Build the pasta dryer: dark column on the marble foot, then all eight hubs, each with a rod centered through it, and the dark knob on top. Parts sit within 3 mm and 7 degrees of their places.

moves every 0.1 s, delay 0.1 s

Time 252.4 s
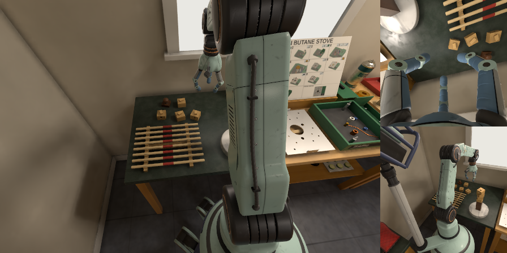C551 R522613400500600499427501568062t500461647i534520647m466520647e525518318 E448551

R472540529501518500500
R472540528501518500500
R472540528501518501500
R473539528501517501500
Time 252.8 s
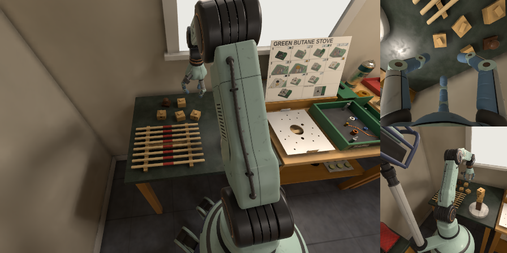C551 R509630413500600499448501585062t500461647i534520647m466520647e520529333 E448551

R473539528500517500500
R473539528500517500500
R474536526501516501500
R478531522501514501500
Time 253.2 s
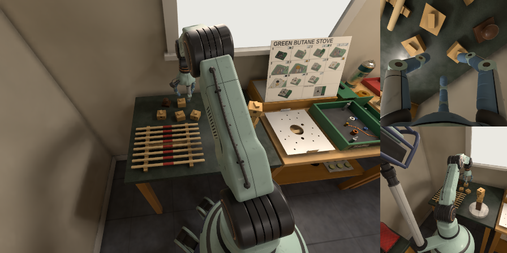C551 R497646425500600498471502596062t500461647i534520647m466520647e515546347 E448551

R485522515501510500500
R491515510501506500500
R495507505
R499502502501501501500
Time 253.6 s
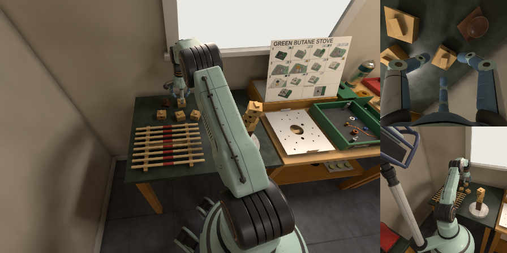C551 R491655431500600499484501599062t500461647i534520647m466520647e511560353 E448551

hold
hold
hold
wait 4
R501505499
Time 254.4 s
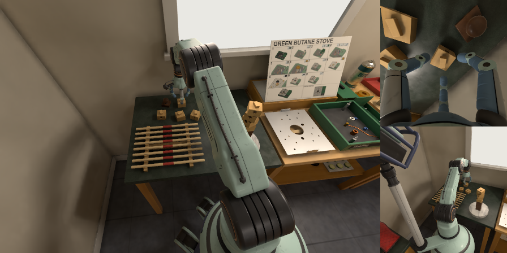C551 R491655431499600499485500599062t500461647i534520647m466520647e511560353 E448551

R502510499
R501515500
R500517500t500505500i495497500m505497500
R500515500
